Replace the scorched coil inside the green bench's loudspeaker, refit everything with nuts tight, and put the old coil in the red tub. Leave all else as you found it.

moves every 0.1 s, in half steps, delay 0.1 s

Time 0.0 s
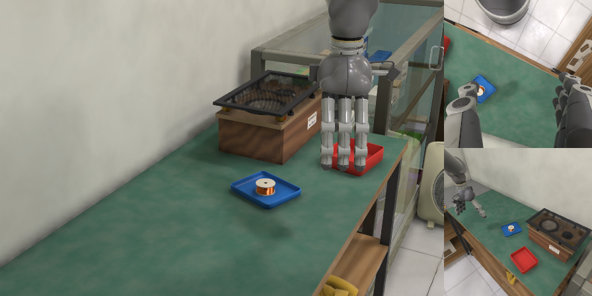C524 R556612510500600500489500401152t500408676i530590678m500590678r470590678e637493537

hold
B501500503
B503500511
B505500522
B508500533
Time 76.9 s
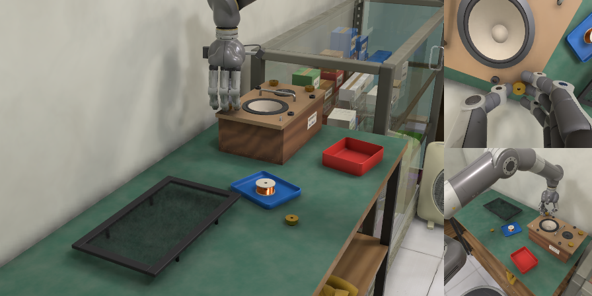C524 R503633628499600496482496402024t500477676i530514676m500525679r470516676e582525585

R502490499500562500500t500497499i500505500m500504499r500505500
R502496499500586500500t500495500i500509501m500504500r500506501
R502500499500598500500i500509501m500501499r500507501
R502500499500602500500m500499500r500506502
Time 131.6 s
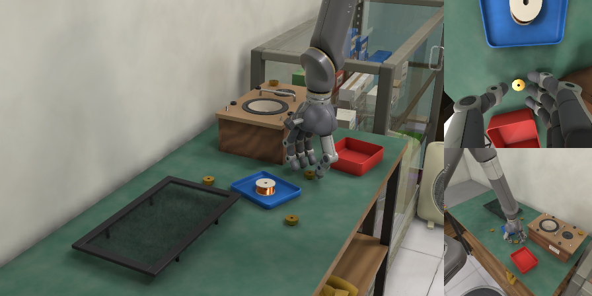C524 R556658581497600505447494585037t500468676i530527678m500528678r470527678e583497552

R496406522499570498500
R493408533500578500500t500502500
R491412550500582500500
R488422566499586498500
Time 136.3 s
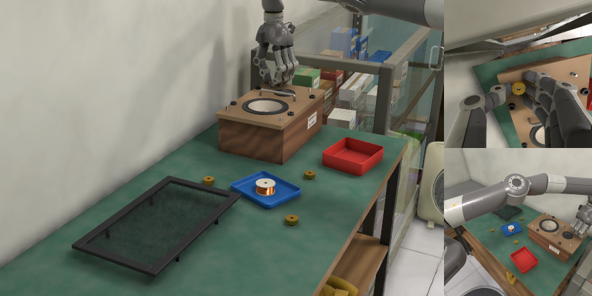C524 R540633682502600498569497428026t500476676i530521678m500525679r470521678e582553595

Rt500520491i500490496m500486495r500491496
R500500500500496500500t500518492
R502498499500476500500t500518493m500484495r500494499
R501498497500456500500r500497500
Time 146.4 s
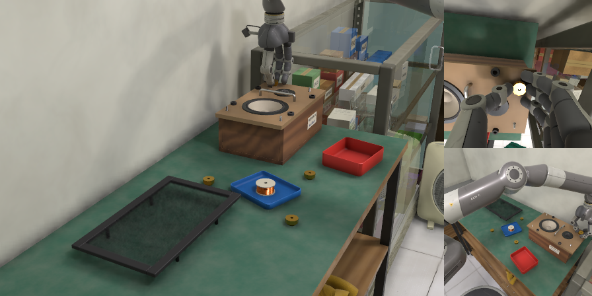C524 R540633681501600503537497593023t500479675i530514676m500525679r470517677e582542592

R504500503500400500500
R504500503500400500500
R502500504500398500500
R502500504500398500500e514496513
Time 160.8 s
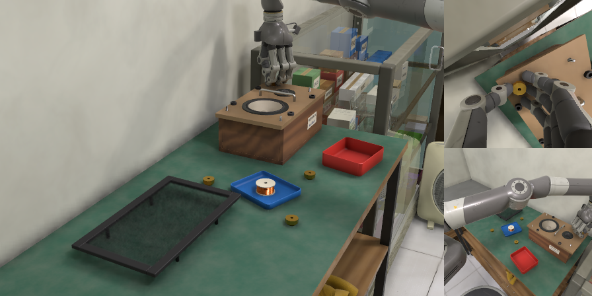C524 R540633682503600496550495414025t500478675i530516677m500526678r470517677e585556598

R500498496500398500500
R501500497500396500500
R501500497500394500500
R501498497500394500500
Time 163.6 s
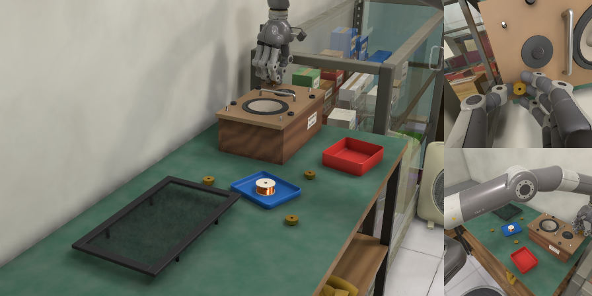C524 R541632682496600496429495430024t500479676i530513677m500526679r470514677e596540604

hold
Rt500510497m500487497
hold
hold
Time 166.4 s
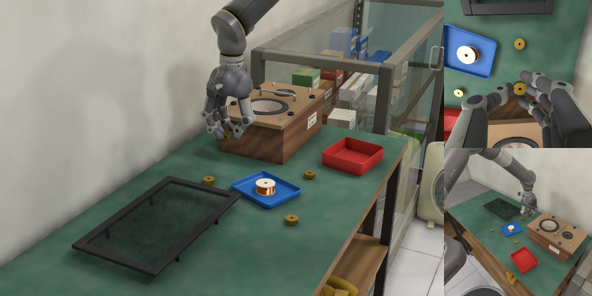C524 R503644593497600503420496560024t500479676i530512676m500527679r470513676e569513546

R498578492501524502500
R499560498498514501500
R500538500
R501522502
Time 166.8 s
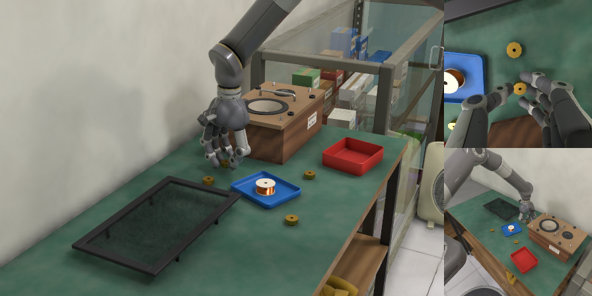C524 R502661590497600503433496574024t500479676i530512676m500527679r470513676e562525544

R500508500501500502500
R500502500
hold
hold
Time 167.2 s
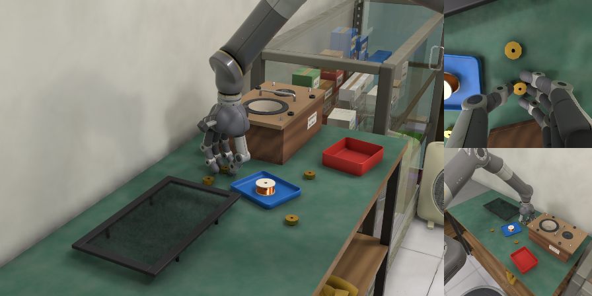C524 R502664590497600503434495575024t500480676i530512676m500527679r470513676e562527545

Rt500506498m500490497
Rt500502499m500497499
Rt500499500i500501500m500501500r500501500
Rt500497500i500503500m500502500r500503500
Rt500496500i500504500m500503500r500504500
Rt500494500i500506500m500503499r500506500
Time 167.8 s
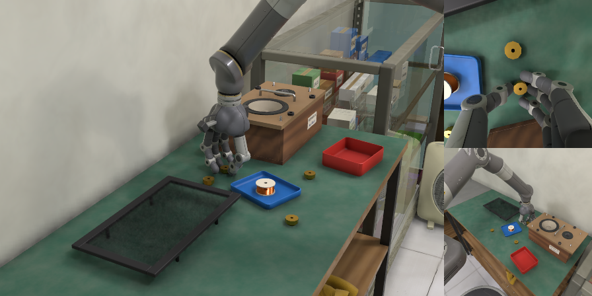C524 R502664590497600503434495575027t500479676i530513676m500529679r470513676e562527545

Rt500491500i500511501m500505499r500510501
Rt500490500i500511502m500501499r500510502
Rt500491500m500497500r500508502
Ri500505501m500495500
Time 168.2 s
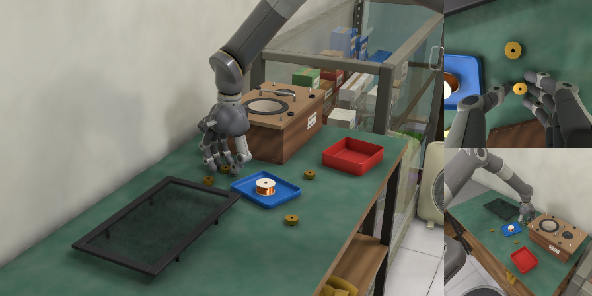C524 R502664590497600503434495575038t500472676i530522677m500533678r470523677e562527545

hold
hold
R500496500t500499500r500501500
R500474500t500500501
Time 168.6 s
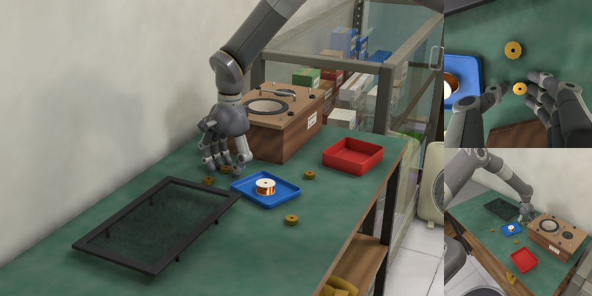C524 R502664590497600503434495575038t500467675i530527678m500528678r470526678e562527545

R500450500t500502500
R502446499t500503500
R500460500t500503500
R500480500
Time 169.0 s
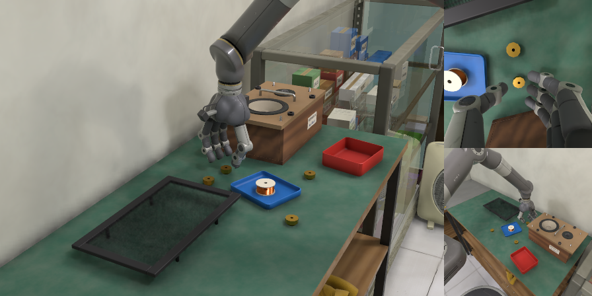C524 R502656590496600503434495575037t500468676i530527678m500528678r470527678e564521544

Rt500502500
R500500500
hold
Ri500501501r500501500
Rt500491503i500515504m500509502r500513503
Rt500471507i500545504m500529505r500546504
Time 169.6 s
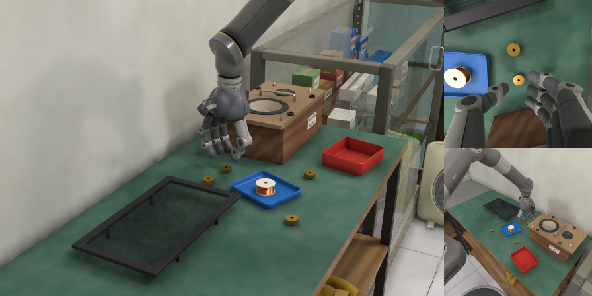C524 R502653590496600503433495575035t500470676i530527678m500528678r470527678e565520543

Rt500451504i500577490m500549503r500578491
Rt500447498i500579477m500552498r500574482
Rt500461494m500537494
Rt500478494i500523486
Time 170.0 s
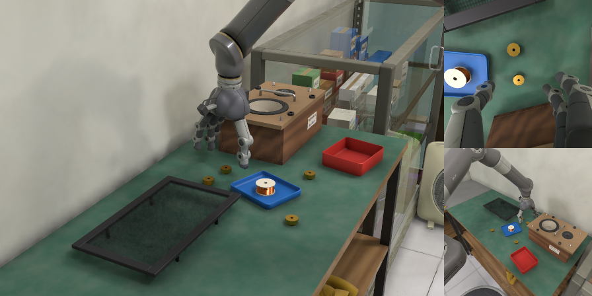C524 R502653590496600503434495575119t500430682i530597675m500572683r470597675e565520543

Rt500488496i500510492r500514490
Rt500495498r500510492
R500494500500502500500t500502499m500496500r500508494
R501470502500510500500t500512500i500502498m500488500
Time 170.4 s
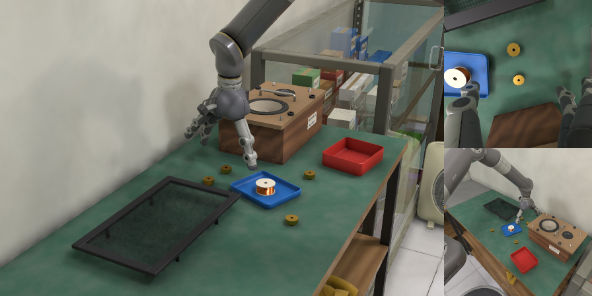C524 R502653590496600503434495575152t500408676i530623658m500590678r470623659e565520543

R504444507500520500500m500488500
R508426514499528498500t500510499m500489499
R513424520499532498500t500508499m500489500
R519426531499536498500t500507499m500488500
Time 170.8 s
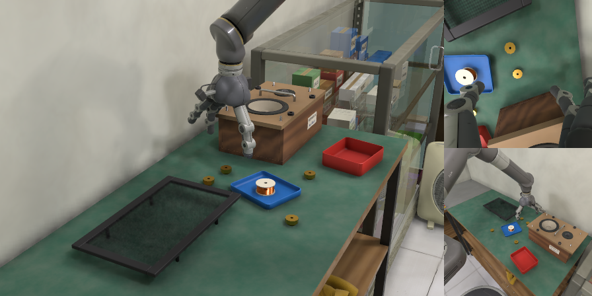C524 R503643592497600504444495583134t500420677i530624657m500577678r470624657e567514541

R527430542499536498500t500506500m500488500
R532440551497536499500t500507500m500488500
R536450558497536499500t500507500m500488500
R540460565499536498500t500508500m500488500
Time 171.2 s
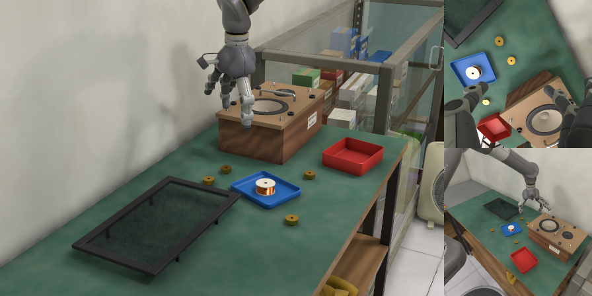C524 R508627600498600503469497595113t500427676i530624657m500563678r470625657e572507541

R542470568499534498500t500509500m500488500
R543480572499532498500t500509500m500488500
R545486576497530499500t500509500m500488500
R547490575498528501500t500510500m500488500
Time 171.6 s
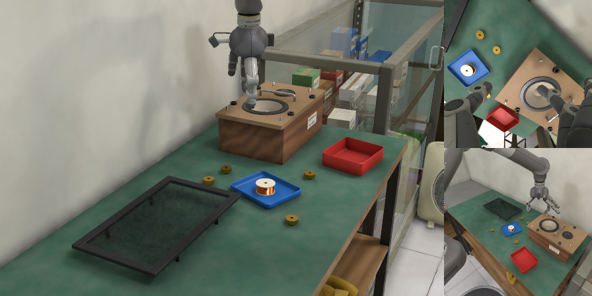C524 R518620615500600502495498600089t500436676i530624657m500549678r470625657e574505547

R547490575500528500500t500510500m500488500
R546492573500530500500t500510500m500488500e502514533
R546496573500530500500t500510500m500488500e501518536
R545500571498530501500t500511500m500494500e503518539
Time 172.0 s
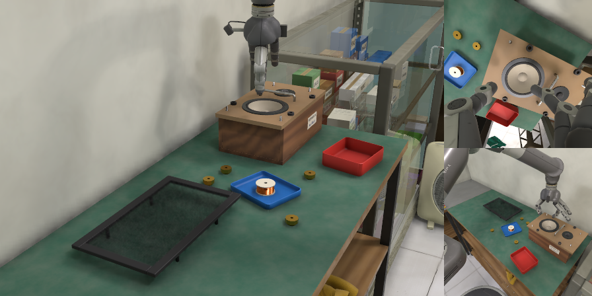C524 R528618632500600501518499598065t500446676i530624657m500535678r470625657e576507555

R543502568498530501500t500512500m500495500
R539510559500528500500t500512500m500496500
R531514549500526500500t500513500
R520520532500520500500t500513500
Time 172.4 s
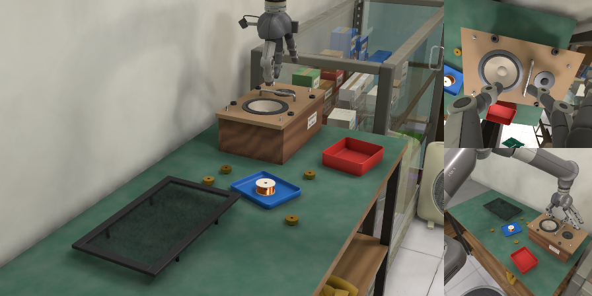C524 R537619646500600500540500592045t500459676i530624657m500527678r470625657e576512564

R511520521500514500500t500504499i500500501m500495499
R505514509t500513495i500497503m500479492r500496503
R501502502t500503499i500500501m500498499r500500499
Rt500512497i500496503m500487495r500497503
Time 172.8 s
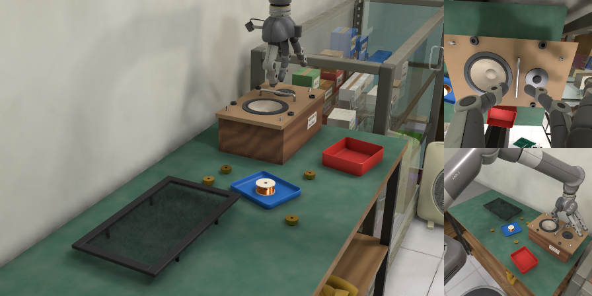C524 R540623651500600499550501587027t500469675i530625657m500519677r470624658e576516568

Rt500500502i500501499m500512504r500503498
R500500500
R500500500500502500500i500503498
hold
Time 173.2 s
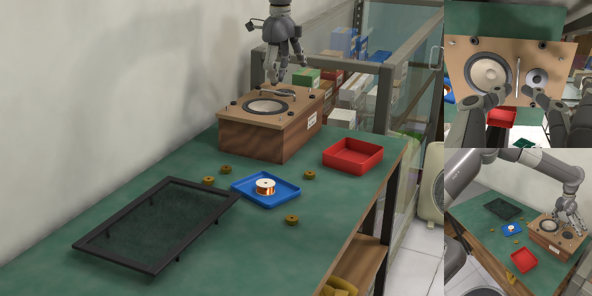C524 R540623651500600500550500587022t500475675i530623658m500520677r470624657e576515568

hold
R500520500
R503540501
R503542501
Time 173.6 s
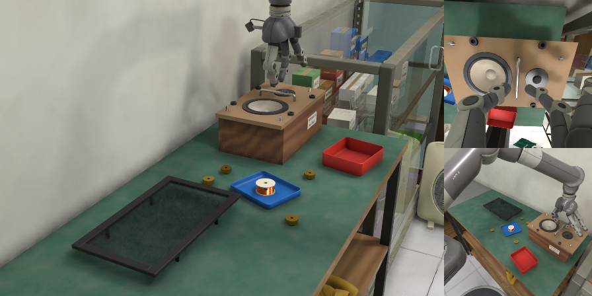C524 R540624651500600500550500586028t500474676i530625657m500524678r470625657e575516568

R500530500503500501500
R499522498
R499520498
R500514500
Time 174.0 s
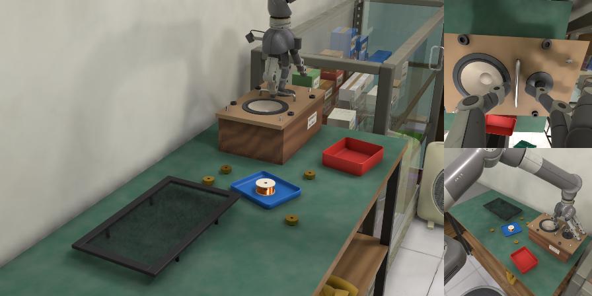C524 R540632651500600501550500586028t500473676i530625657m500524678r470625657e574519569

hold
hold
Rt500504500m500497500
R500502500t500505500m500496500
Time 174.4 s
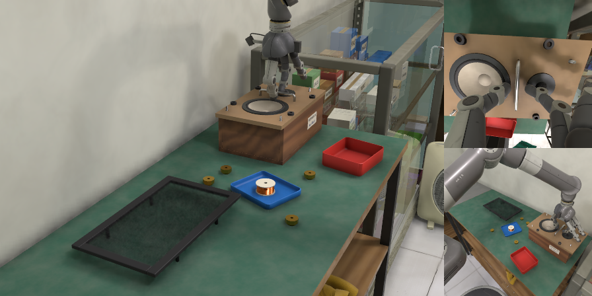C524 R540633651500600501550500586028t500473676i530625657m500524678r470625657e574520569

hold
R500504500t500505500m500496500
Rt500505500m500496500
R500506500t500505500
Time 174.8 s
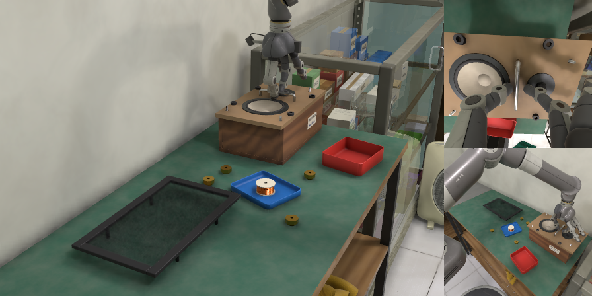C524 R541633652500600501550499586020t500478676i530625657m500521678r470625657e574520569

Rt500505500m500496500
Rt500505500m500496500
Rt500505500
Rt500505500m500496500
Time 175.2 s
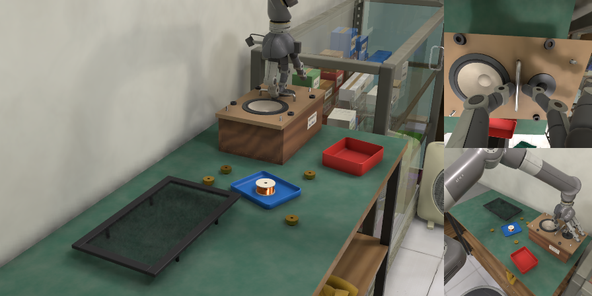C524 R540634651500600500550500586010t500483676i530625657m500517678r470625657e574520569

Rt500499500m500496501
Rt500499500
Rm500496500
Rm500494500
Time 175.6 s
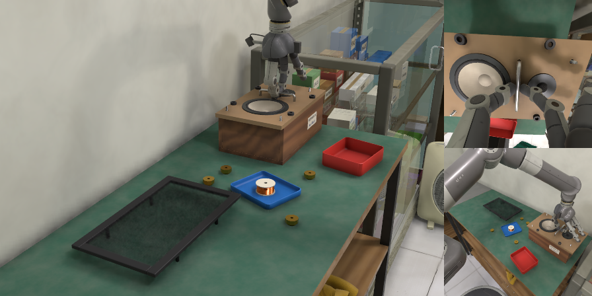C524 R540634651499600500550500586005t500484676i530625657m500512678r470625657e574520569

Rt500513495i500498502m500482491r500498502
Rt500525487i500495505m500465478r500495505
Rt500535480i500492507m500454465r500491508
Rt500533481i500492507m500455466r500491507
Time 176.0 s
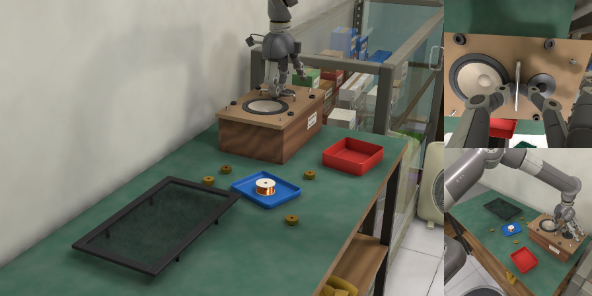C524 R540634651499600500550500586000t500485675i530623658m500508678r470623658e574520569

Ri500492506m500455466r500492506
Ri500491506r500492506
Ri500493505r500492505
Ri500492505r500492505
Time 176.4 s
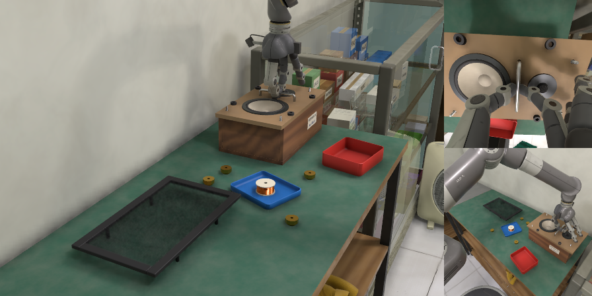C524 R540634651499600500550500586000t500487674i530613667m500508677r470613667e574521570

Ri500492505
R501498502500500500500r500493504
R501494502498500501500i500495503r500493504
R501488502496500502500
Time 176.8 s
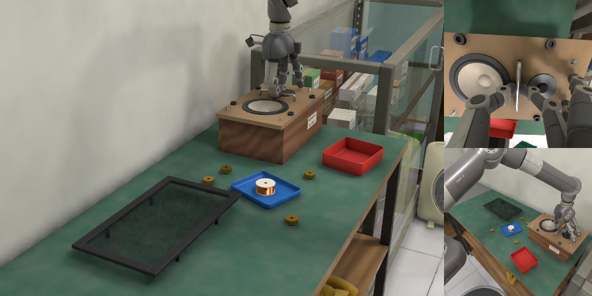C524 R540634651499600499550501586000t500487674i530604672m500508677r470605672e574521570

R501480502496500502500
R500472500
R500468500
R500466500
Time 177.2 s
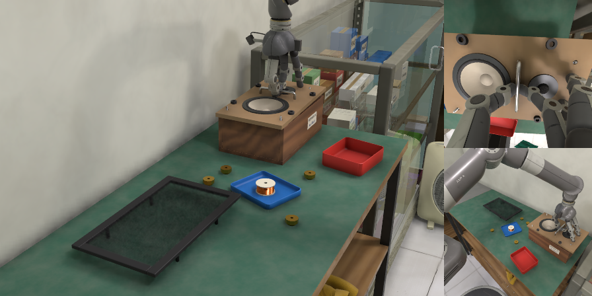C524 R540632651499600498550503586000t500486675i530601674m500508677r470600674e575520570

R502464499
R502454499
R500442500
R500436500496500502500
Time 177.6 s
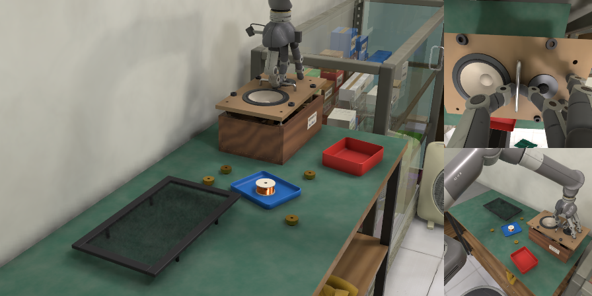C524 R540625651499600498550502586000t500487675i530601674m500508677r470600674e576516569

R500444500
R502458499
R501476497
hold
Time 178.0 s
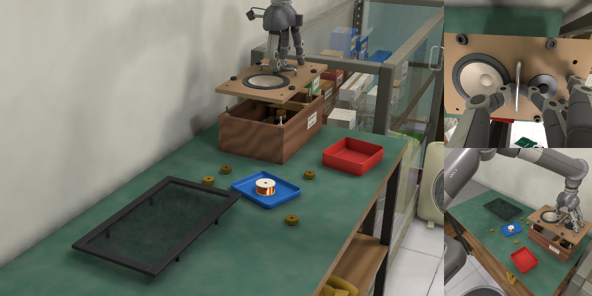C524 R540615651499600498551503586000t500487675i530601674m500508677r470600674e579512568

hold
hold
hold
hold
R502494499496500502500
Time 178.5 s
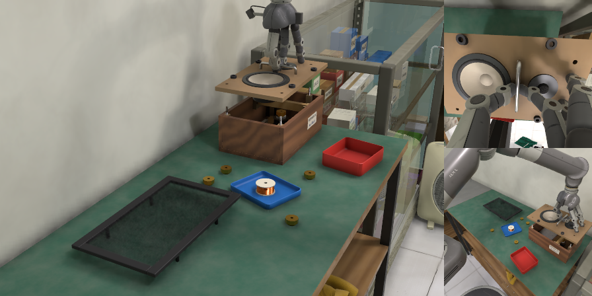C524 R540614651499600498550503586000t500487675i530601674m500508677r470600674e579511568

hold
hold
R495482466
R491472432
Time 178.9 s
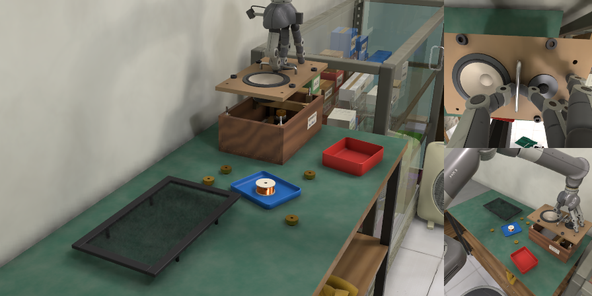C524 R540614651499600497550503586000t500487675i530601674m500508677r470600674e579511568

R485476406
R485490397
R483504393496500502500
R483506393e500472429
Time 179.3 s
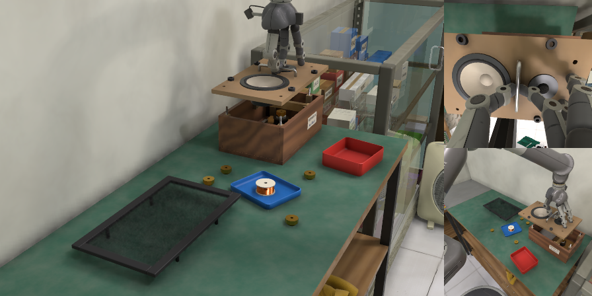C524 R538611633498600497550503586000t500487675i530602674m500508677r470600674e579502554

R483506393e500478429
R483506393e507478437
R484510395e512478441
R485510397e512480446
